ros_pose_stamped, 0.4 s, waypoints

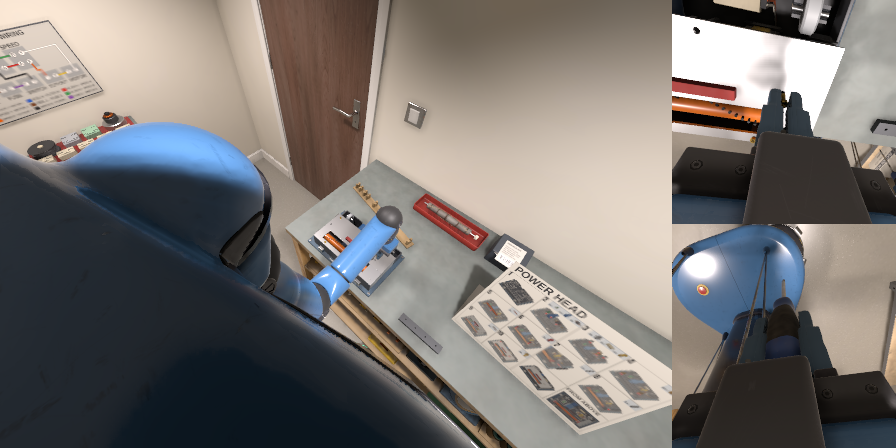R 140 -219 797, 0 0 -100, -9 -100 0, 30. L 481 223 933, 0 0 -100, -2 -100 0, 8. Base. Head 44 56. Camera 81 50 1728, 40 39 -83, 70 -72 0
right_pose: {position: {x: 0.1396, y: -0.2192, z: 0.7970}, orientation: {x: -0.999, y: 0.043, z: -0.001, w: 0.001}}
right_gripper: {position: 0.0298}
left_pose: {position: {x: 0.4807, y: 0.2226, z: 0.9326}, orientation: {x: -1.000, y: 0.009, z: 0.000, w: 0.001}}
left_gripper: {position: 0.0079}
base: {forward: 0.0000, left: 0.0000, turn_left: 0.000}
head: {pan: 0.769, tilt: 0.975}

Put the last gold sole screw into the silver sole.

right_pose: {position: {x: 0.1396, y: -0.2194, z: 0.7972}, orientation: {x: -0.999, y: 0.043, z: -0.001, w: 0.001}}
right_gripper: {position: 0.0001}
left_pose: {position: {x: 0.4745, y: 0.2228, z: 0.9174}, orientation: {x: -1.000, y: 0.009, z: 0.000, w: 0.001}}
left_gripper: {position: 0.0000}
base: {forward: 0.0000, left: 0.0001, turn_left: 0.000}
